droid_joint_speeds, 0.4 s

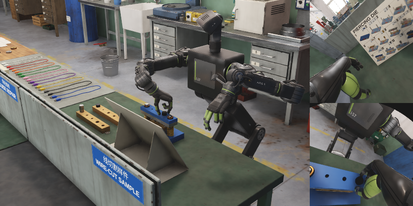R joints 92 0 -81 55 123 -105 -97, 439 53 147, 0 0 -100, -94 35 0, 20, tips 15 22 124, 15 71 126, 7 43 74, -10 40 66, -21 39 60. L joints 97 84 -74 114 81 -79 31, 439 395 210, 0 0 -100, -100 -1 0, 68, tips 15 -5 124, 24 -88 126, 6 -89 125, -10 -40 66, -21 -39 59. Torso joints 373. Base. Camera 1504 1344 939, -56 -72 -41, -78 63 -3

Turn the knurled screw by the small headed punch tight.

[0.00, 0.00, 0.00, 0.00, 0.00, 0.00, 0.00, 0.89, 0.001, 0.016, 0.000, 0.000, -0.022, -0.001, 0.000, 0.000, 0.000, 0.000, 0.000, 0.000, 0.000, 0.000, 0.000, 0.00, 0.00, 0.00, 0.00, 0.00, 0.00, 0.00, 0.29, 0.000, 0.000, 0.000, 0.000, 0.000, 0.000, 0.000, 0.000, 0.000, 0.000, 0.000, 0.000, 0.000, 0.000, 0.000, 0.000, 0.000, 0.000, 0.000]
